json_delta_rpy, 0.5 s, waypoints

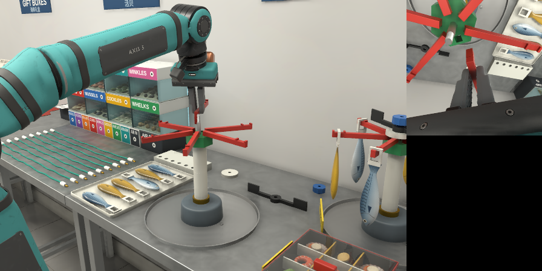R 457 195 291, 17 20 -97, -77 64 0, 9. Base. Camera 40 -677 528, 42 85 -31, 89 -45 -3

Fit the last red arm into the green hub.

{"arm": {"position": {"x": -1.5, "y": -21.4, "z": -9.0}, "rotation": {"roll": -0.5, "pitch": 0.0, "yaw": 1.4}, "grip": 0.00}}
